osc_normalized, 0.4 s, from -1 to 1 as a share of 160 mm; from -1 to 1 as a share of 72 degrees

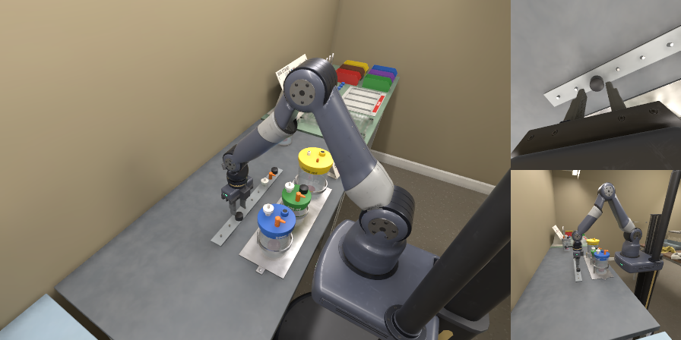R 503 11 914, 1 0 -100, -16 -99 0, 38. Base. Camera 114 561 1636, 39 -67 -63, -86 -52 2

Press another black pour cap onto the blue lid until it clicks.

[-0.003, 0.000, -0.060, 0.000, 0.000, 0.000, 0.30, 0.000, 0.000, 0.000]
